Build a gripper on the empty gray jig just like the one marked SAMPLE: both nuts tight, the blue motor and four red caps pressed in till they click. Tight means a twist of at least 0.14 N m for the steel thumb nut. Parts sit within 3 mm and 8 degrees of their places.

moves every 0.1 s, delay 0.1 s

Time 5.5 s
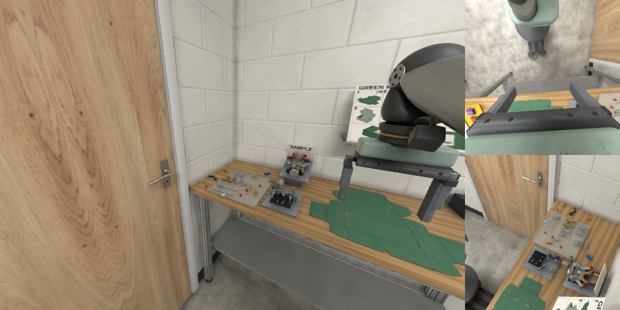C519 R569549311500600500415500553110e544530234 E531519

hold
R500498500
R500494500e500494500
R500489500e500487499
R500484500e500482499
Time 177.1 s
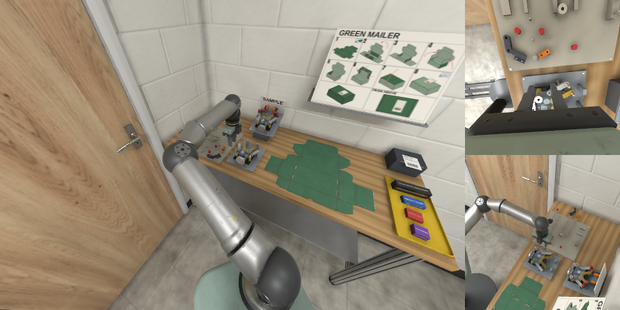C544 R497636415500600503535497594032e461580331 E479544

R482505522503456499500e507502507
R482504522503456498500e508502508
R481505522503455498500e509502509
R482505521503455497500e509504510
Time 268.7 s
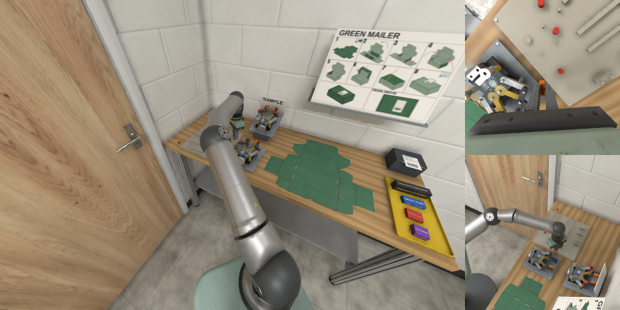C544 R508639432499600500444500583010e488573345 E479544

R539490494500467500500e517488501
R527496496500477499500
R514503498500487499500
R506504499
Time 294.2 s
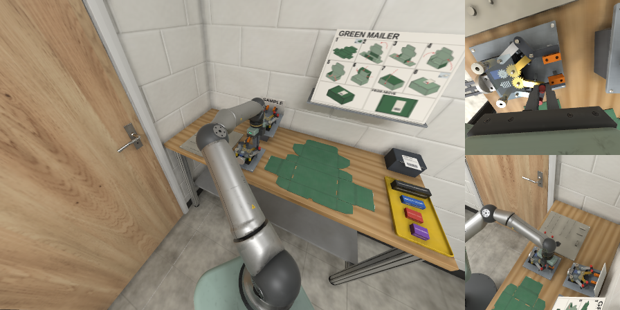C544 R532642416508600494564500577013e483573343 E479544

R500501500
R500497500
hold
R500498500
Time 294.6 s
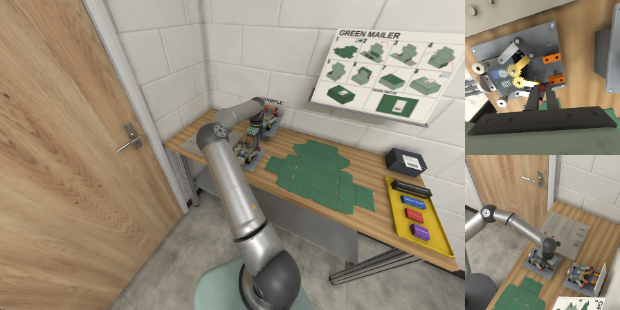C544 R532642416508599493564500577013e483572342 E479544

hold
hold
R500492500e499500499
R496485502
R481486511502499503500
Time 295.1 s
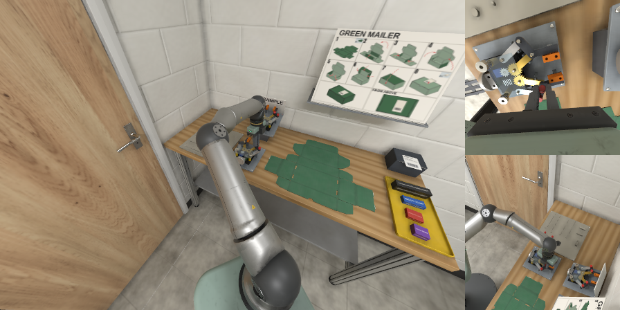C544 R531638416508599493564500577013e483571342 E479544

R464491520504497505500
R455498526505497506500
R451505528505497507500
R452512528505497508500e497514506
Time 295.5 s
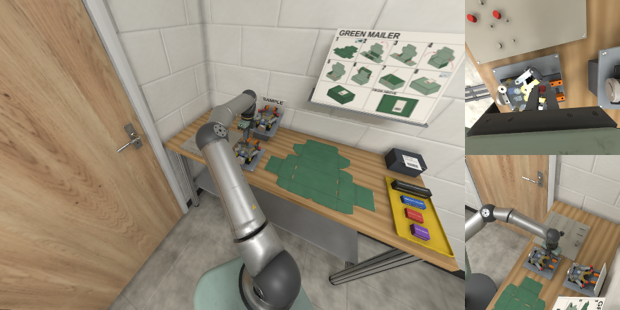C544 R513637427499600500560500580013e483573342 E479544

R454518526505497507500
R463528521505497506500
R473535516504498504500
R486531509
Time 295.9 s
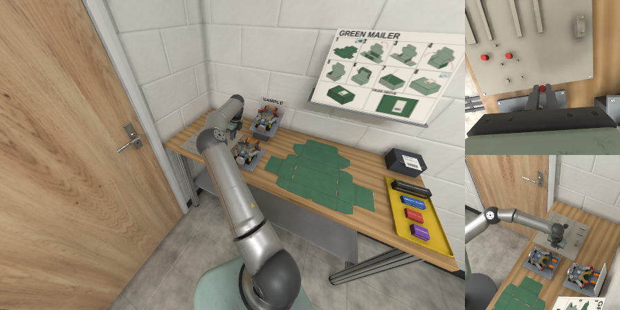C544 R497648436491599506557500582013e481581345 E479544

R495522503501500501500
R500514500
R500509500
hold
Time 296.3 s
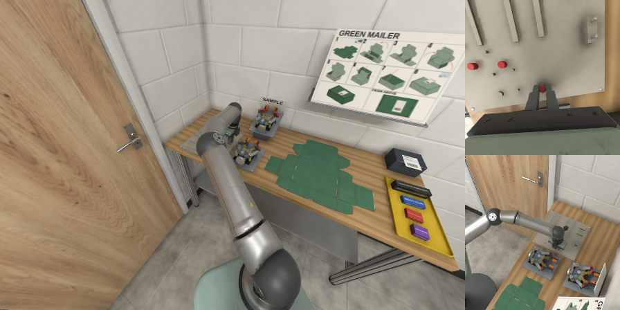C544 R496655437490599507557500582013e480583346 E479544

hold
hold
R500500500500500500510
hold
hold
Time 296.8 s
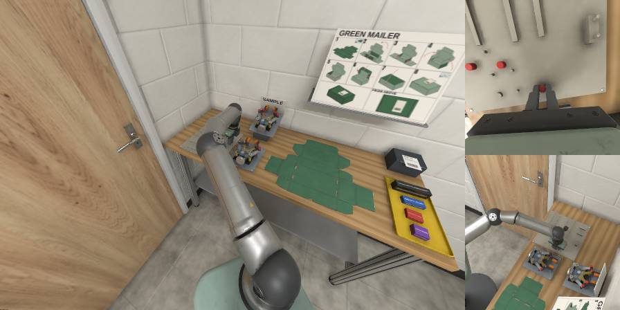C544 R496655437490599507557500582023e480583346 E479544

hold
hold
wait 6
R502500499498500497500
R503500498496500494500
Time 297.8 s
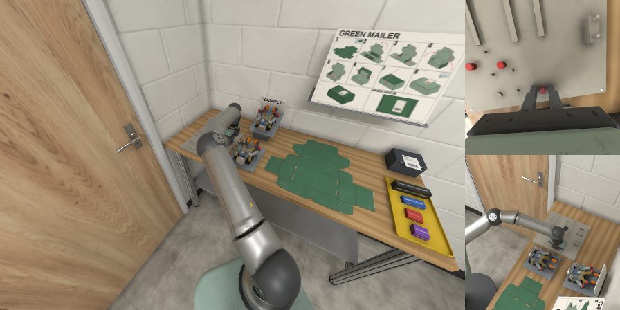C544 R496655437491599507557500582023e480584346 E479544

R503500498496499493500
R503499499496499494500
R502500499497500496500
hold
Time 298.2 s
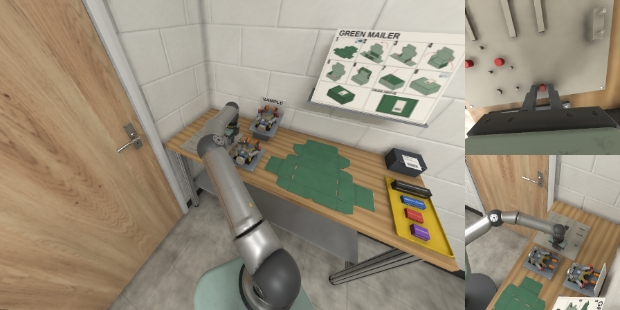C544 R497655436500600500556500583023e481587348 E479544

hold
R499500500500500500477
hold
R500500500
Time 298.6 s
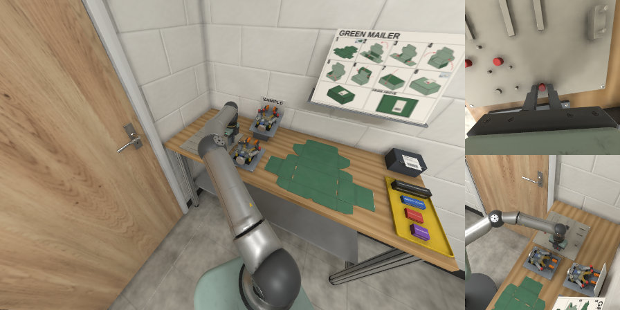C544 R497655436501600500556500583013e481587348 E479544

hold
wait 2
R500492500
R501483499
R509471495500502501500e502486496
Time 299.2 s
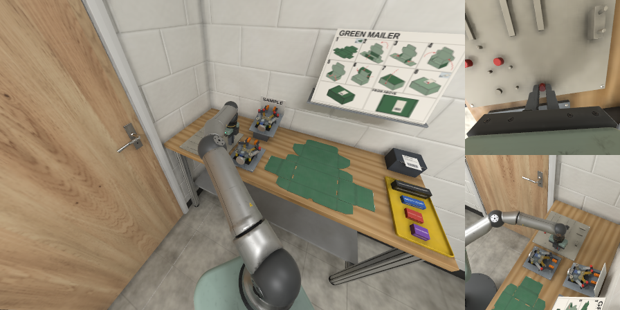C544 R497653436501600500556500583013e481586347 E479544

R518464490500504501500e501481493
R529468483500506500500e500476489
R539478477499508499500
R545487474499510500500
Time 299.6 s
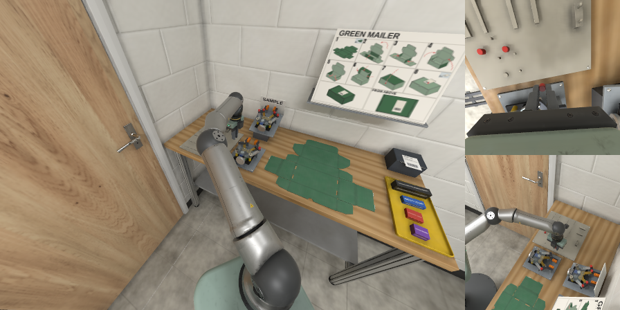C544 R507639431500600500562500578013e481576343 E479544

R546493473499510500500
R545496474500510499500
R541498476500509499500e503490496
R529502483500506499500
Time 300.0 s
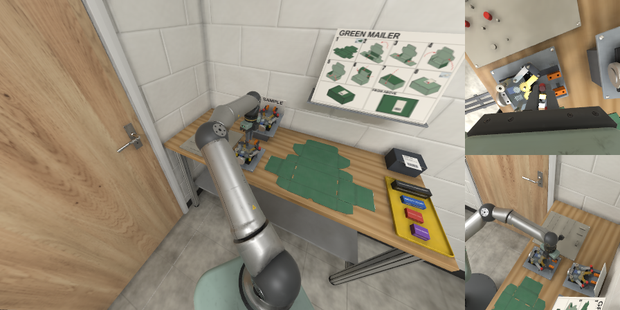C544 R527636419500600500573500568013e483568340 E479544

R516506491499503499500
R506505497
R502503499
hold
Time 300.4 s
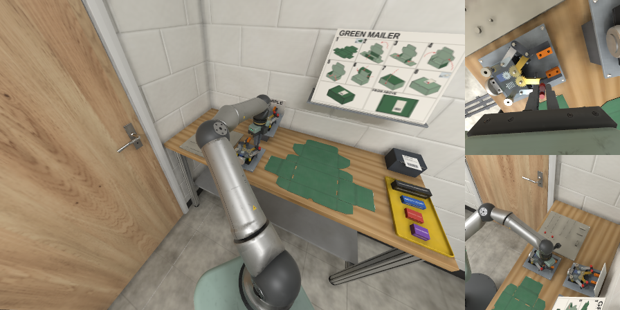C544 R533638415501600499576500565013e483569340 E479544

hold
hold
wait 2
R500503501
R500505500
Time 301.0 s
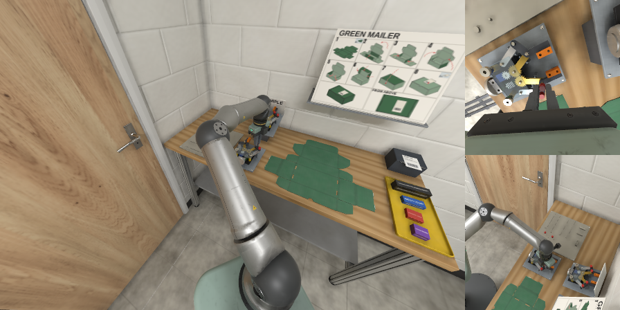C544 R533638415501600499576500565013e483569340 E479544

R500506500
R500506500
R500506500
R500504500
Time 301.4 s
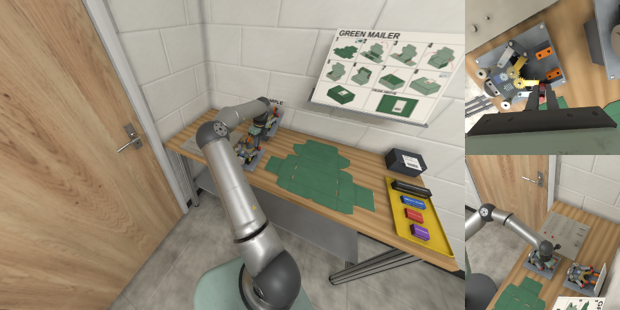C544 R533641415501600499576500565013e483570341 E479544

hold
R500500500
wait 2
R500503500
R500506500
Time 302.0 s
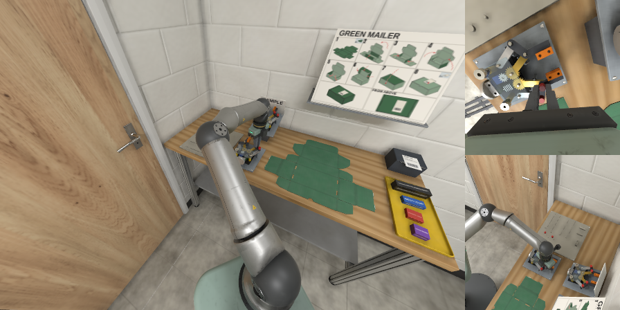C544 R533642415501600499576500565013e483570341 E479544

R500508500
R500511500
hold
hold
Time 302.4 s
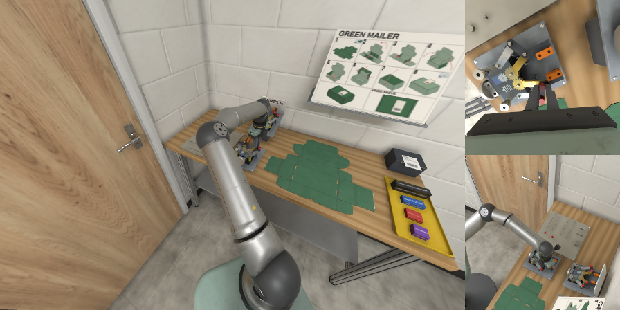C544 R533642415500600500576500565013e483570341 E479544

hold
R500507500
R500504500
R500500500
R500497500500500500500
R500497500
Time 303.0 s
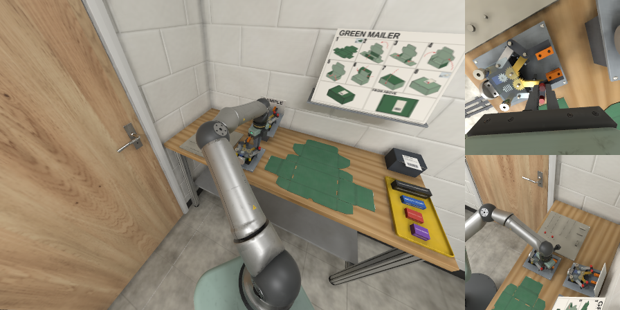C544 R533642415500600499576500565013e483569341 E479544

hold
hold
R500500500
R500501500500500500510
R500501500500500500507
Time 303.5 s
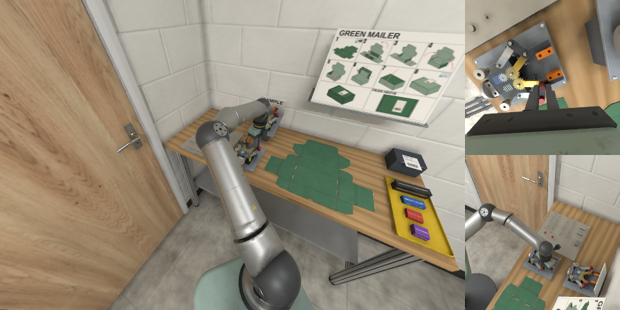C544 R533642415501600500576500565018e483569341 E479544

hold
hold
hold
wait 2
R500492500
